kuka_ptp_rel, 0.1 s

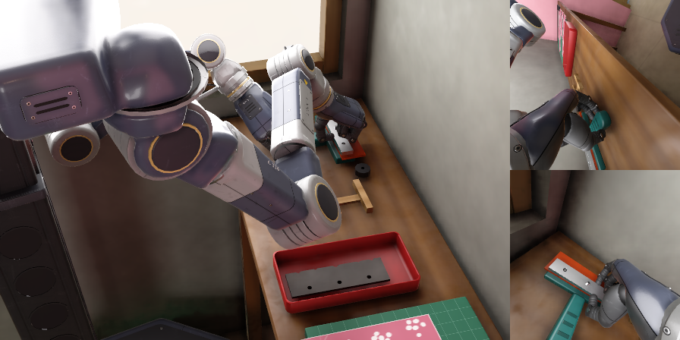R joints -6 42 -60 77 3 -86 75, 501 73 818, -2 7 -100, 98 -18 -3, 9, tips 18 31 106, 17 65 108, 6 45 63, -10 42 56, -22 42 51. L joints -9 -11 10 117 39 -75 -111, 399 115 822, 65 2 -76, 10 99 11, 26, tips 16 -25 124, 24 -67 125, 6 -66 125, -10 -43 56, -22 -42 51. Torso joints 572. Base. Camera -40 -807 1638, 28 70 -66, 92 -40 -3

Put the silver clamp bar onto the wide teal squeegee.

R: GRIP(0.0)
R: SET_thumb({thumb_x -0.4, thumb_y -6.5, thumb_z 3.5})
R: SET_index({index_x -1.3, index_y 6.5, index_z 3.6})
L: GRIP(12.0)
